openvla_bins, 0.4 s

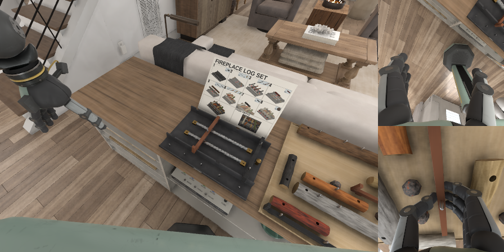R 789 312 635, 1 60 80, 56 -66 50, 10, tips 0 -14 144, 23 13 147, 0 13 146, -23 13 146. L -315 -8 445, 0 61 79, 100 7 -5, 126, tips 0 76 145, 23 -74 147, 0 -74 147, -23 -74 147. Base. Camera 731, 0 -61 -80

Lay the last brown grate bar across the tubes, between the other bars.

104 96 104 128 125 124 0 128 128 128 128 128 128 128 128 128 128 128 128 128 128 128 128 128 128 255 128 128 128 128 128 128 128 128 128 128 128 128 128 128 128
